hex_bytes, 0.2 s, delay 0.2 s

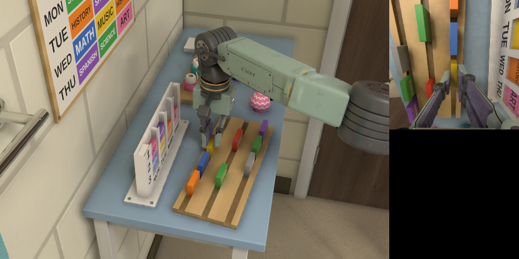R 51 708 855, 0 100 0, -94 0 34, 11. Base. Camera 757, 1 62 78, 100 -1 0

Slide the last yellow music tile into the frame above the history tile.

7FE7FE739800800800FF8800800800
